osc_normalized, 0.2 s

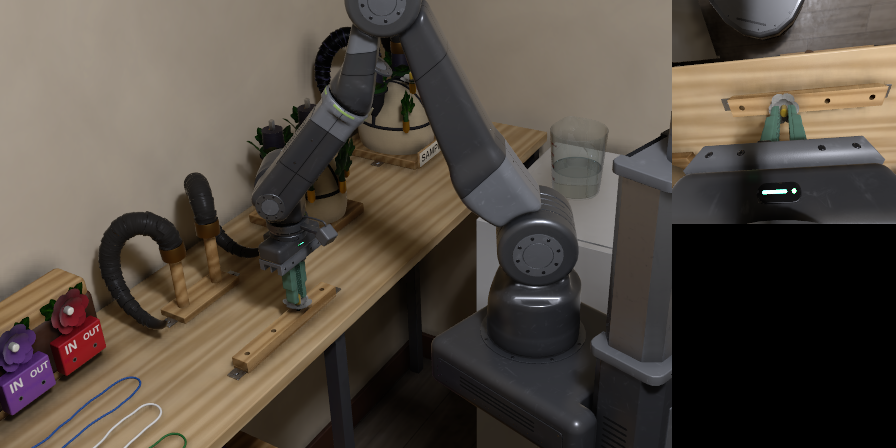R 394 222 917, 0 0 -100, -27 96 0, 11. Base. Camera -695 945 1796, 69 -52 -50, -64 -77 -8

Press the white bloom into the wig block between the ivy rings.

[0.001, -0.002, 0.124, -0.001, -0.006, 0.000, 0.85, 0.000, 0.000, 0.000]
